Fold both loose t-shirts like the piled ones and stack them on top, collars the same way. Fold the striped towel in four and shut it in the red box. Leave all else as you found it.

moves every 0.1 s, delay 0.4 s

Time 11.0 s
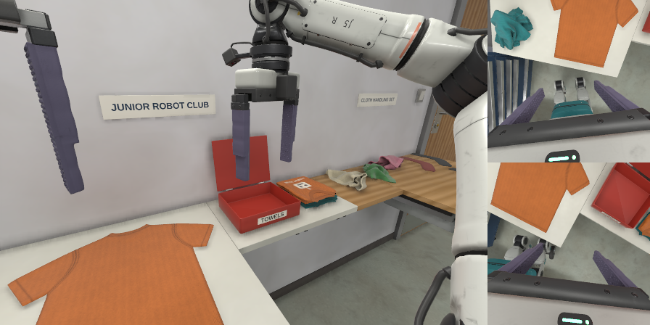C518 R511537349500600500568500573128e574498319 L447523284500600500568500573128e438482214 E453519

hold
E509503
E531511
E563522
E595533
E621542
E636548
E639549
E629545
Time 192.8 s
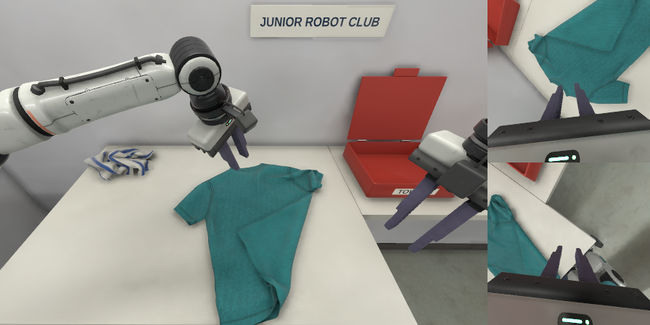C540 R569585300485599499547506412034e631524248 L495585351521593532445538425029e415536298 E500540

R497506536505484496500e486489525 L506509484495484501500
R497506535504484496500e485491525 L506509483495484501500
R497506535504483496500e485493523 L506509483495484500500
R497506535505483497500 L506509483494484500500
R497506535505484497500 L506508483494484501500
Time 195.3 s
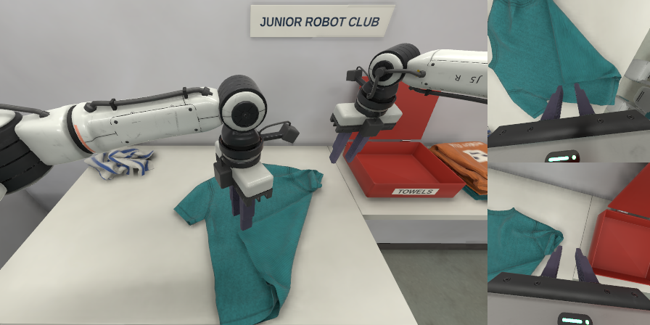C540 R565597366500598521600498506034e601522287 L498602319500600500545500411029e426541301 E500540

R491511506 L502510499
R497503502501501500500
L500500500
hold
R499501500500500500478
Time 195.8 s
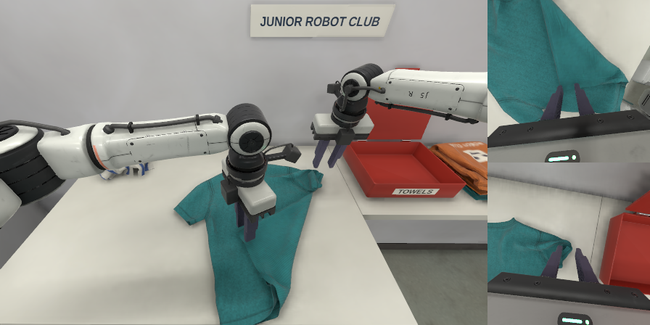C540 R558606371500598520600500500034e594526292 L500610318500600500544500410029e427545301 E500540

R490504499499500500500 L500502500
R480506498 L501505500
R475507497499500500500 L502507500
R476507497498499500500 L502507499
R476508497 L501506499
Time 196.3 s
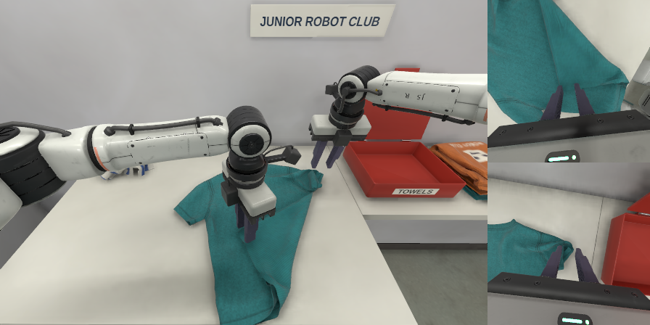C540 R557606371500598521600500499034e593527293 L500611318500600500544500410029e427545301 E500540

R477508497499500500500 L501506499e500499500
R486509498 L501506500
R496511500 L501506500
R500513500 L500506500
R502513500 L500505500
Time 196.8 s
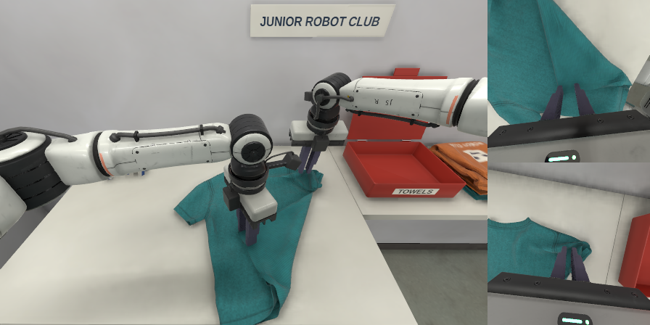C540 R544610370500598518600500500012e585528296 L501614318500600500544500410029e428547301 E500540

R508507500 L500503500
R515502500
R518500500
R519500501
R518500501e509497496
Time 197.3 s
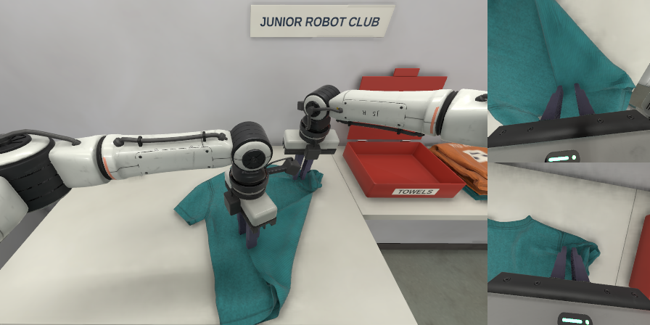C540 R542617369501598518600500500012e583532298 L501617318500600500544500410029e428548301 E500540

R518500501
R518500501
R519501500
R518501500
R518500501
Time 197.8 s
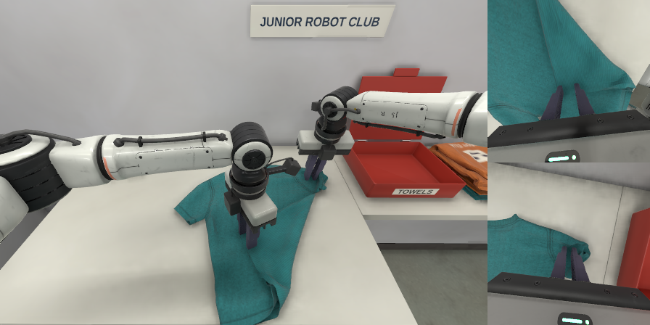C540 R552617370500598518600500500012e588531296 L501617318500600500544500410029e428548301 E500540

R519500501
R520501500
R519501501
R517499501
R510493500
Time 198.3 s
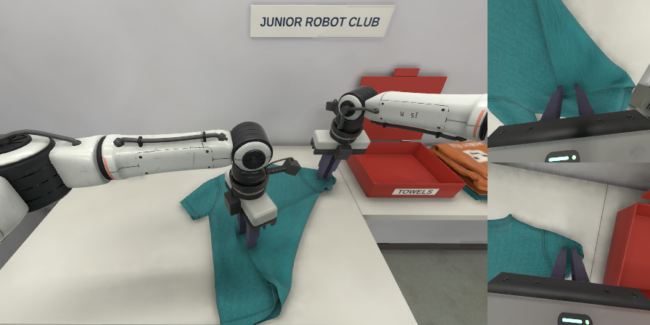C540 R562617370500598518600500500011e594532293 L501617318500600500544500410029e428548301 E500540

R503485499
R498481497 L499501500
R497482497
R498489499
hold
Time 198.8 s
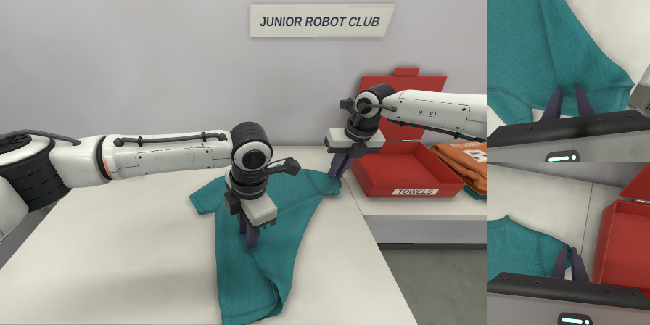C540 R570615370500598518600500500012e598532291 L501617318500600500544500410029e428548301 E500540

R500500500
hold
R500501500499500500524
R498504500500500499500
R496507499500500498500
R496509499500500497500
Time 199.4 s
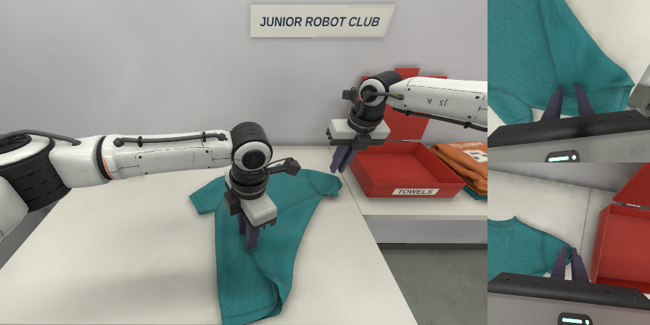C540 R569608369500598518600500500012e599528290 L501617318500600500544500410029e428548301 E500540

R496510500500500497500
R496510499500501497500
R496509499500501497500
R497508500500500498500
R499508500 L500502500
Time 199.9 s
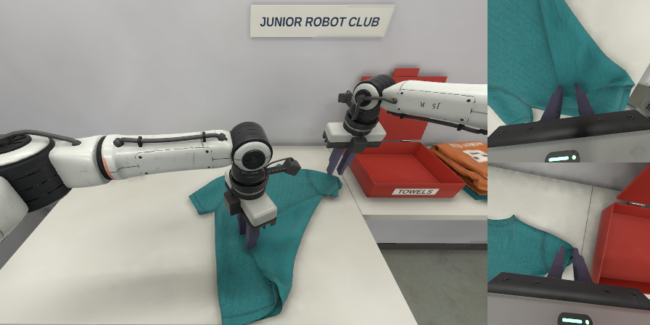C540 R568611369503598517600497500030e598529291 L501617318500600500544500410029e428548301 E500540

R500508500
R500507500 L499502500
R500504500
hold
hold
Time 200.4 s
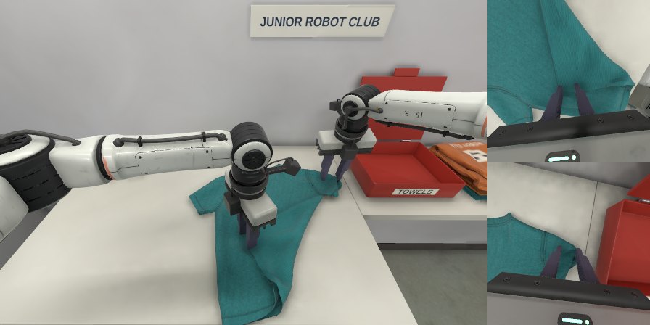C540 R566616368507598517600493499036e595531292 L501617318500600500544500410029e428548301 E500540

R500504500500500500497 L500502500500500500497
hold
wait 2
R501504500499500499497
L499502500500500500497
R501504499500500499497
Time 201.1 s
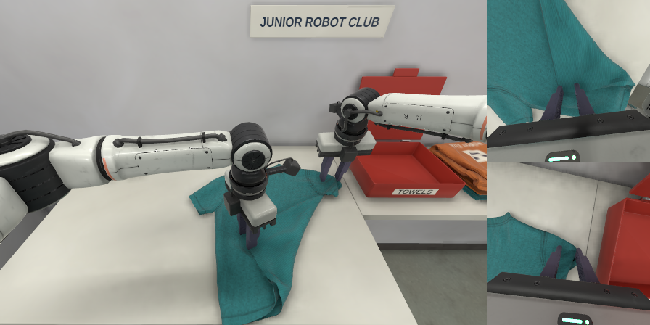C540 R566617369507598518600493499035e595531292 L501617318500600500544500410029e428548301 E500540

L500502501500500501497
R502504500500500500497
L500502501500500500497
R502503499499500499497
L500502501500500500497
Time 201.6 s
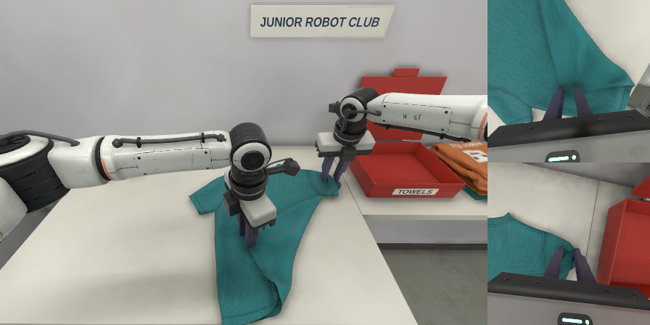C540 R566617369507598518600493499028e595531293 L501617318500600500544500410022e428548301 E500540

R501503500500500499497
Re498498501 L500502500500500500497
R501503500500500500497
L499502501500500500497
R501503500499500500497
